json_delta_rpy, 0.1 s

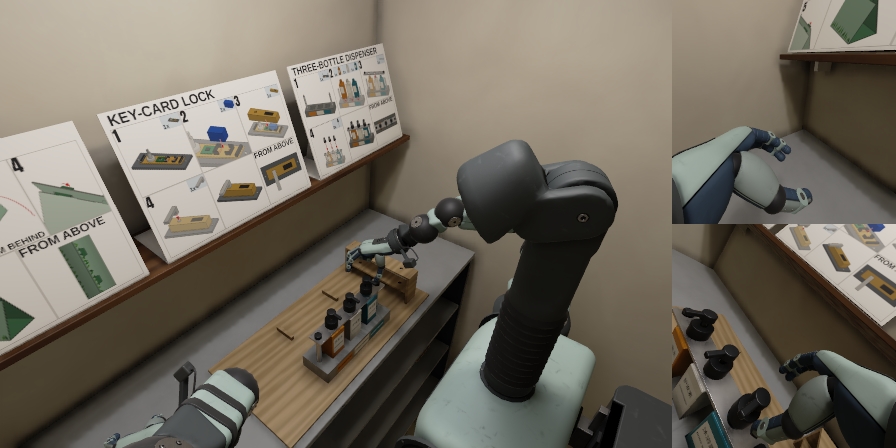R 469 -244 192, 17 21 -96, 91 34 23, 63, tips 13 1 104, 20 77 105, 5 77 105, -8 34 55. L 495 341 226, 75 -17 -64, -21 -98 1, 47, tips 12 -9 104, 20 -69 105, 6 -69 105, -8 -34 55. Base. Camera 19 384 866, 54 -63 -56, -76 -65 -1

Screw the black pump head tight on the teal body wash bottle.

{"right": {"position": {"x": 0.7, "y": 0.1, "z": 1.0}, "rotation": {"roll": -1.5, "pitch": -1.4, "yaw": -0.1}}, "left": {"grip": 0.59}}
